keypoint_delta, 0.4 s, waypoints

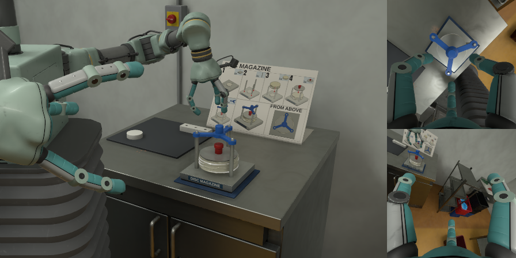R -111 165 475, 67 25 69, 72 -1 -69, 142, tips 0 -82 147, 71 41 147, -71 41 147. L 61 358 1176, 22 97 4, 63 -11 -77, 79, tips 0 47 146, 41 -24 146, -41 -24 146. Base. Camera 1496, 0 34 94, 100 -1 0

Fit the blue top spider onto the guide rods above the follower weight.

R500500500501500500501500500 L434474490556464505560492513t500500500i501500500m500500500 B500500500
